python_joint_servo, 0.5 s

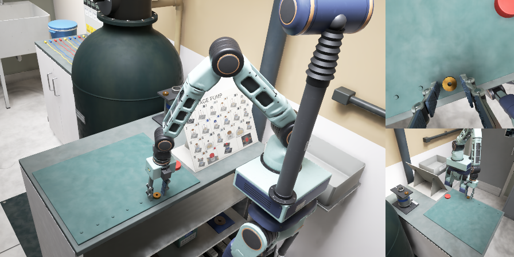R joints -60 41 -8 117 -4 19 64, 316 338 35, 12 -1 -99, -10 -99 0, 47. Torso joints 447. Base. Camera -464 911 974, 61 -57 -55, -64 -76 8
arm.servo_j([-1.053, 0.712, -0.137, 2.046, -0.065, 0.328, 1.118])
arm.gripper.move(0.047)
torso.move(0.447)
base.move(0.000, 0.000, 0.000)

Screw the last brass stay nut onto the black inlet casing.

arm.servo_j([-1.053, 0.714, -0.137, 2.046, -0.065, 0.327, 1.118])
arm.gripper.move(0.018)
